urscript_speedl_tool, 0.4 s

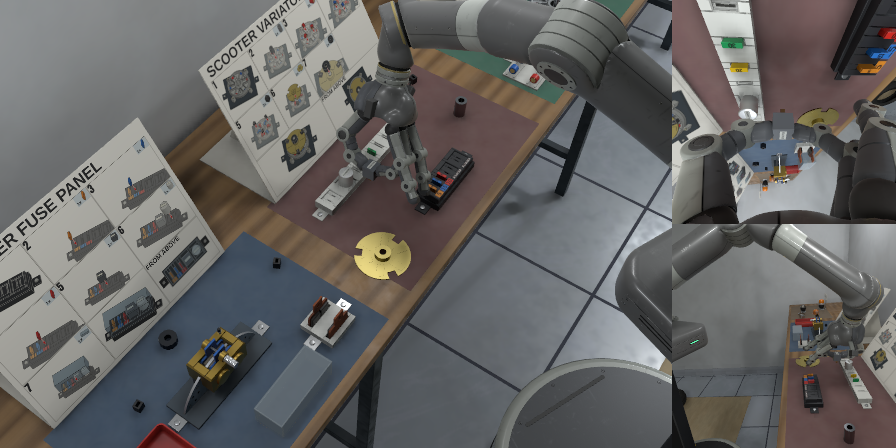R 71 1179 991, -17 88 -44, 82 -11 -56, 19, tips 0 -24 158, 30 99 175, 0 19 159, -30 108 170. Camera 1253, 0 81 59, 100 0 0

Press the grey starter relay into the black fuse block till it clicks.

speedl(in_tool([0.149, 0.141, -0.062, 0.07, 0.00, 0.00]), a=5)
rq_move(248)
set_thumb([0.000, 0.000, 0.000])
set_index([0.000, 0.000, 0.000])
set_middle([0.000, 0.000, 0.000])
set_ring([0.000, 0.000, 0.000])
